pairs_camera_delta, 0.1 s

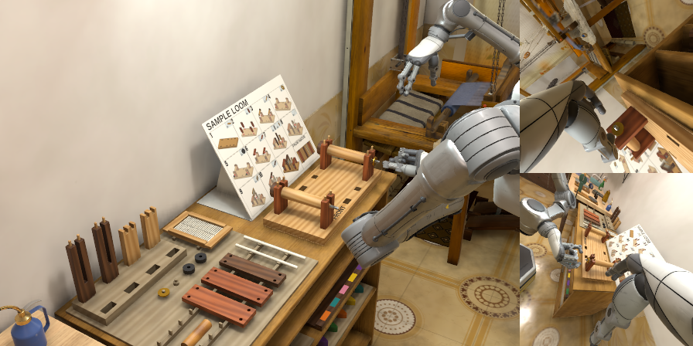R 487 -262 1759, 2 87 50, -88 25 -40, 104, tips 9 -10 133, 26 112 135, 6 113 135, -10 43 72. L 370 -33 1681, -85 -15 50, -52 20 -83, 25, tips 15 -22 123, 17 -79 124, 7 -47 80, -11 -44 70. Base. Camera 1678, -2 -86 -51

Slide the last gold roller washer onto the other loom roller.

R: position x=+0 y=+0 z=+0 rotation rx=+0.1 ry=+0.0 rz=-0.1 thumb thumb_x=+0 thumb_y=+0 thumb_z=+0 index index_x=+0 index_y=+0 index_z=+0 middle middle_x=+0 middle_y=+0 middle_z=+0 ring ring_x=+0 ring_y=+0 ring_z=+0 | L: position x=+10 y=+3 z=-5 rotation rx=+0.0 ry=-0.1 rz=-0.1 grip=-1 thumb thumb_x=+1 thumb_y=+0 thumb_z=+0 index index_x=+0 index_y=+0 index_z=+0 middle middle_x=+0 middle_y=+0 middle_z=+0 ring ring_x=+0 ring_y=+0 ring_z=+0 | base forward=+0 left=+0 turn_left=+0.0
